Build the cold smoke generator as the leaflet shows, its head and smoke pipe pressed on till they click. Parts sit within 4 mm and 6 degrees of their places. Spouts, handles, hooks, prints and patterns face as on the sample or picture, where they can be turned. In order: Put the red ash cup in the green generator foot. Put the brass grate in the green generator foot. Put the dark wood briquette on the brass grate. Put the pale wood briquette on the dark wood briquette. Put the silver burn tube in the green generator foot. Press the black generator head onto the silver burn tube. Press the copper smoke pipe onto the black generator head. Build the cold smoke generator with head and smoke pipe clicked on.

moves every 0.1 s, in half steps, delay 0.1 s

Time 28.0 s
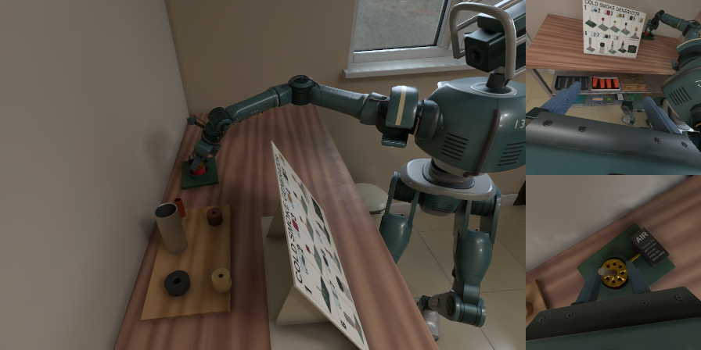C536 R432649475447584512524501597046e527596503 L669585345417552518520497598110e755610369

hold
hold
hold
hold
R504492499
R513480496
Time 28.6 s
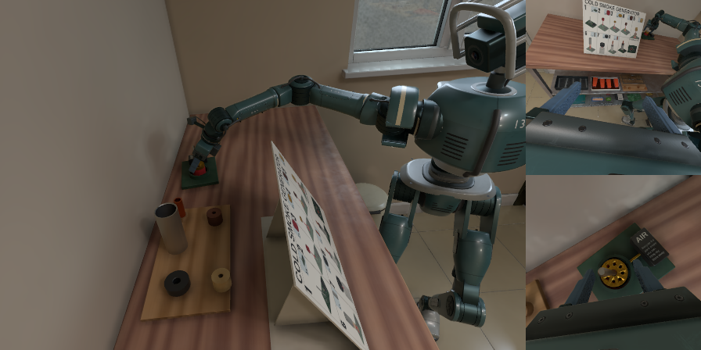C536 R432649475447584512524501597069e527595503 L669585345417552518520497598110e755610369

R527462486502498500500
R544446471500492500500
R551448452500482500497
R550468432500472500500
R544490418500466498500e505504507
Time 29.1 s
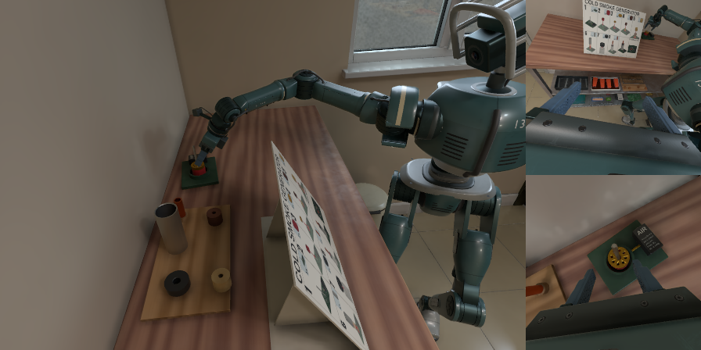C536 R442638467446584507514501599066e531592508 L669585345417552518520497598110e755610369

R537504415500462498500e498510500
R535508417500462500500e495508495
R535510417500464500500
R535510417500464500500
R535510417500464500500
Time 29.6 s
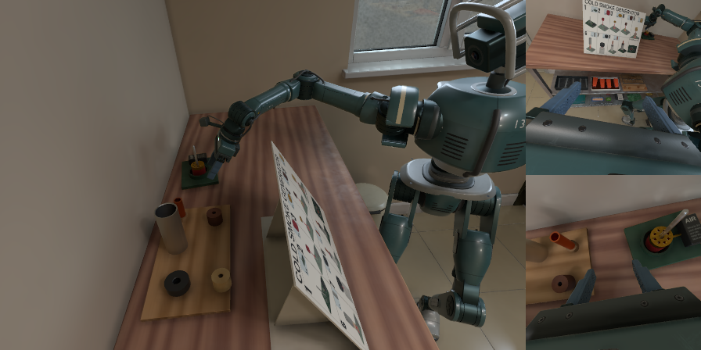C536 R453639441447584487476500597066e529594507 L669585345417552518520497598110e755610369

R537508417500462500500
R536508419498462500500
R531514424498466498500
R520524430500472500500
R505530446500482500500
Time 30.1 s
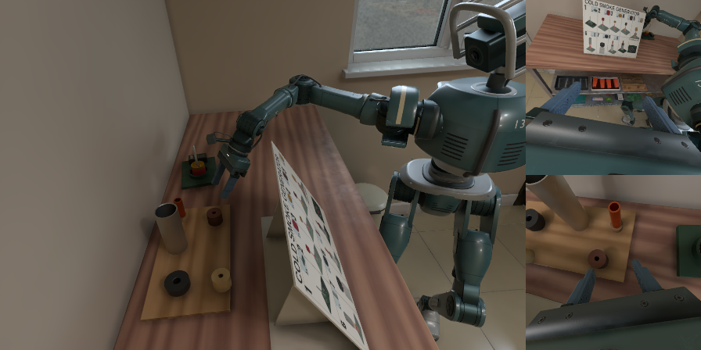C536 R461643420454584471447500585066e525597501 L669585345417552518520497598110e755610369

R493532468500490500500
R490524486
hold
R498502500
hold
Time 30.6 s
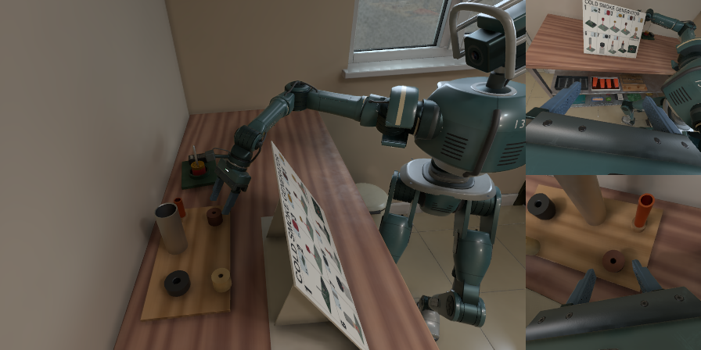C536 R460648416455584469443500582066e523598497 L669585345417552518520497598110e755610369

hold
R496508497
R491518494
R485526491
R481528491
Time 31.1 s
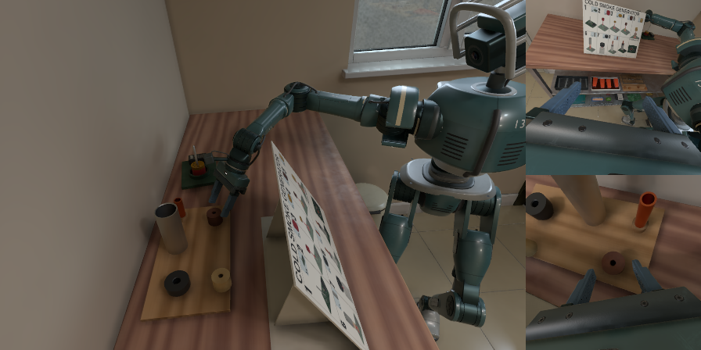C536 R458652414455584469443500582066e522599495 L669585345417552518520497598110e755610369

R483526491
R487520492500500500460
R493512495500500500460
R496506497500500500460
R500502500500500500460
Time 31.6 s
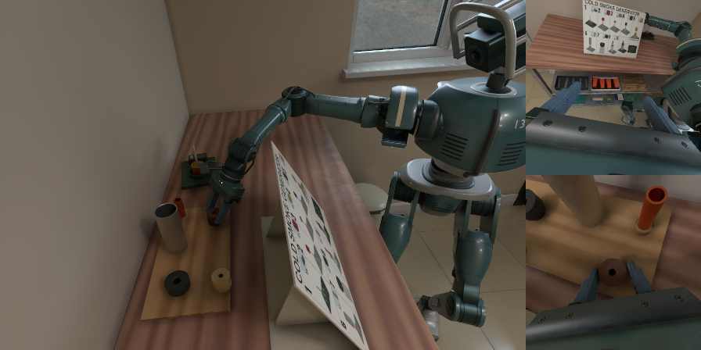C536 R455656413455584469443500582043e521601492 L669585345417552518520497598110e755610369

R500502500500500500460
R500502500500500500490
R500498500500500500490
R500486500500500500490
R500464502500502500500
R498434510500504500500
